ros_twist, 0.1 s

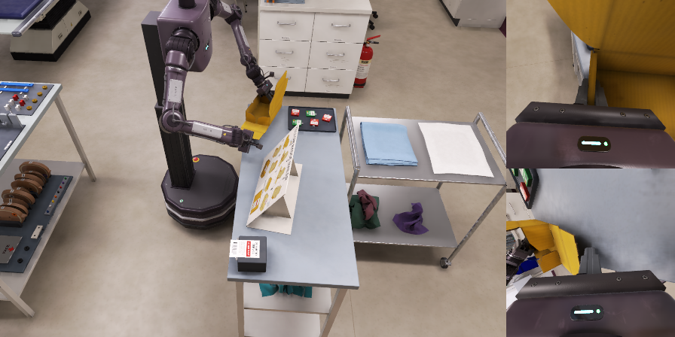R 369 -187 839, 15 69 -70, -16 -69 -71, 0. L 452 165 845, 62 -22 -75, -23 -97 10, 9. Base. Camera 577 -1607 2181, -9 68 -73, 99 15 1

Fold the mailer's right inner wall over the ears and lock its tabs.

right_twist: {linear: {x: 0.031, y: 0.107, z: 0.046}, angular: {x: -0.03, y: -0.13, z: -0.04}}
right_gripper: {position: 0.000}
left_twist: {linear: {x: 0.000, y: 0.000, z: 0.000}, angular: {x: 0.00, y: 0.00, z: 0.00}}
left_gripper: {position: 0.000}
cmd_vel: {linear: {x: 0.000, y: 0.000}, angular: {z: 0.00}}
